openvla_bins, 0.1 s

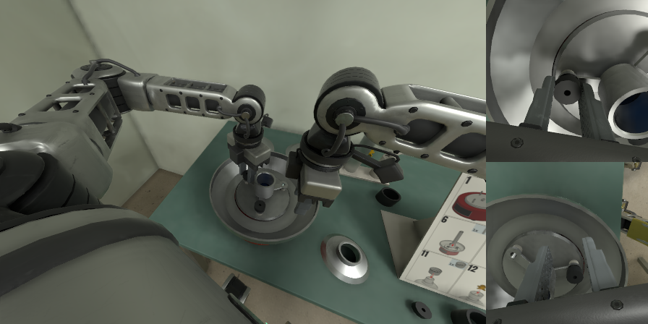R 119 78 334, 0 71 71, -23 69 -69, 34. L 11 35 467, 0 71 70, 63 55 -55, 27. Base. Head 35 45. Camera 489, 0 -71 -71

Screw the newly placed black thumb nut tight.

128 128 128 128 128 128 79 128 128 128 130 157 157 1 128 128 128 128 128
